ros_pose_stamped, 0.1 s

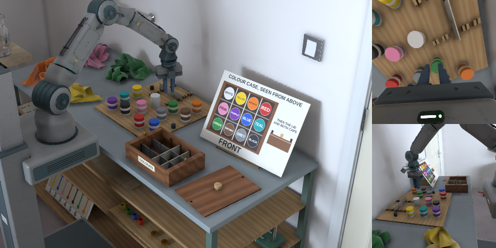R 633 13 895, 0 0 -100, 94 -34 0, 20. Base. Camera -776 -1735 2108, 56 64 -53, 76 -65 0
pose: {position: {x: 0.6330, y: 0.0134, z: 0.8955}, orientation: {x: 0.819, y: 0.574, z: -0.003, w: 0.000}}
gripper: {position: 0.0202}
base: {forward: 0.0000, left: 0.0000, turn_left: 0.000}

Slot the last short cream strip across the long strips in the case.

pose: {position: {x: 0.6691, y: 0.0524, z: 0.8953}, orientation: {x: 0.769, y: 0.640, z: -0.003, w: 0.001}}
